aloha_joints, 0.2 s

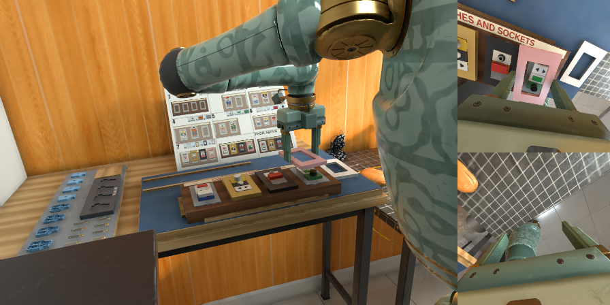R joints 74 47 -81 100 109 -105 85, 465 -242 113, 0 0 -100, 0 -100 0, 110. L joints 61 66 -75 129 103 -104 120, 341 279 108, 0 0 -100, 44 -90 0, 71. Torso joints 402. Base. Camera -437 348 408, 93 14 -34, 12 -99 -8
[1.073, 1.160, -1.309, 2.244, 1.794, -1.812, 2.094, 0.64, 1.294, 0.825, -1.412, 1.751, 1.894, -1.830, 1.489, 1.00, 0.402, 0.000, 0.000, 0.000]

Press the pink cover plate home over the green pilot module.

[1.049, 1.116, -1.327, 2.262, 1.751, -1.818, 2.059, 0.54, 1.293, 0.826, -1.412, 1.751, 1.894, -1.830, 1.489, 1.00, 0.402, 0.000, 0.000, 0.001]
